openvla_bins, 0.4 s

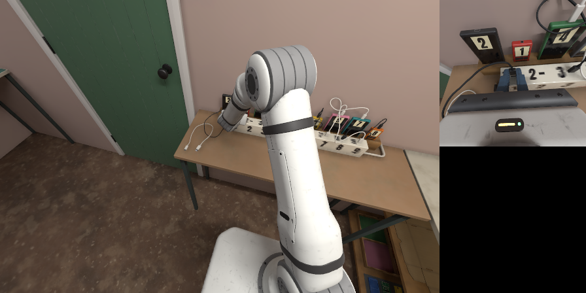R 85 -150 893, 22 -24 94, 96 21 -17, 14. Base. Camera 705, 0 -62 -78

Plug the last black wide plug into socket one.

129 134 136 128 128 128 0 128 128 128
